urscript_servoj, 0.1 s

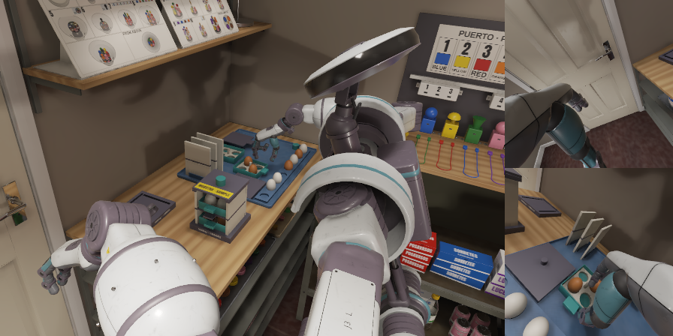R joints -45 64 57 114 78 -44 -4, 452 -645 97, 1 0 -100, 100 7 1, 32, tips 21 22 153, 22 94 155, 8 54 92. L joints 84 94 -54 133 70 -65 45, 547 417 304, 1 0 -100, -100 -1 -1, 119, tips 22 14 152, 30 -130 154, 6 -130 154. Torso joints 472. Base. Camera 99 837 931, 23 -83 -51, -95 -29 5
servoj([-0.7821, 1.1158, 0.9967, 1.9926, 1.3654, -0.7696, -0.0618]) # right
rq_move(186) # right
set_thumb([0.021, 0.022, 0.153]) # right
set_index([0.022, 0.094, 0.155]) # right
set_middle([0.008, 0.054, 0.092]) # right
servoj([1.4592, 1.6484, -0.9362, 2.3236, 1.2244, -1.1302, 0.7869]) # left
rq_move(0) # left
set_thumb([0.022, 0.014, 0.152]) # left
set_index([0.030, -0.130, 0.154]) # left
set_middle([0.006, -0.130, 0.154]) # left
set_torso([0.472])
set_base([0.000, 0.000, 0.0000])

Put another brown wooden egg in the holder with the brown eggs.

servoj([-0.7822, 1.0649, 1.0044, 2.0336, 1.1998, -0.7971, 0.1727]) # right
rq_move(187) # right
set_index([0.021, 0.094, 0.155]) # right
servoj([1.4592, 1.6474, -0.9359, 2.3235, 1.2238, -1.1318, 0.7871]) # left
set_base([0.000, 0.000, -0.0001])
